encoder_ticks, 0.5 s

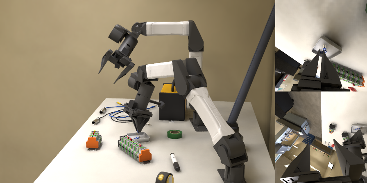R joints -7 1 89 57 51 -95, 465 -279 232, 49 57 -65, -81 4 -58, 75. L joints 59 49 54 67 109 92, 340 -135 39, 36 2 -93, -53 82 -19, 10. Camera 434 1643 630, -5 -97 -24, -100 5 -1
1963,2061,3064,2699,2626,965,75,2715,2603,2660,2810,3285,3091,10

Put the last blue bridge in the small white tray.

1963,2061,3064,2697,2626,965,75,2715,2601,2683,2791,3288,3093,0
